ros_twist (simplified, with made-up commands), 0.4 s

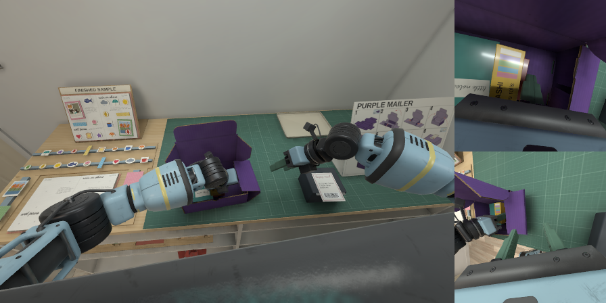R 436 -244 152, 32 44 -84, 20 -90 -40, 52. L 481 -67 24, 35 -24 -90, -4 -97 24, 0. Base. Camera 106 -12 631, 66 -10 -74, -16 -99 0

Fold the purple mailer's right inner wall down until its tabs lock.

right_twist: {linear: {x: 0.000, y: 0.000, z: 0.000}, angular: {x: 0.00, y: 0.00, z: 0.00}}
right_gripper: {position: 0.052}
left_twist: {linear: {x: -0.003, y: -0.009, z: 0.019}, angular: {x: 0.00, y: 0.00, z: 0.00}}
left_gripper: {position: 0.000}
cmd_vel: {linear: {x: 0.000, y: 0.000}, angular: {z: 0.000}}
